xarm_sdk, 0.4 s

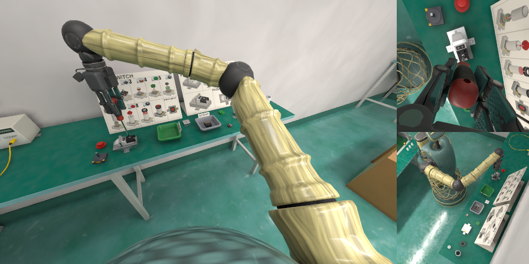R 642 279 216, 0 -1 -100, 95 -31 0, 31. Head -6 41. Camera 134 -9 497, 75 -8 -66, -10 -99 0
arm.set_servo_cartesian([641.8, 279.4, 216.3, 179.9, 0.5, 71.9])
arm.set_gripper_position(232)
head.move(-6.0, 41.1)

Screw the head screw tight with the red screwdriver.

arm.set_servo_cartesian([642.1, 278.8, 211.2, 179.9, 0.5, 71.7])
arm.set_gripper_position(0)
head.move(-5.8, 41.0)
